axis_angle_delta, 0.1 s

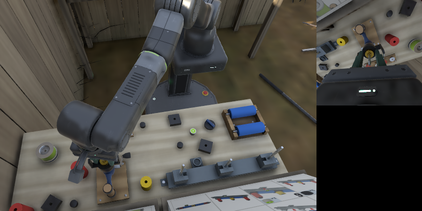R 632 -438 140, -1 0 -100, -28 -96 0, 35. Camera 868 -321 750, -55 9 -83, 14 99 1

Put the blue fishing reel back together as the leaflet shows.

position: -0.1 0.0 1.7; rotation: -0.10 -0.99 -0.13 0.2
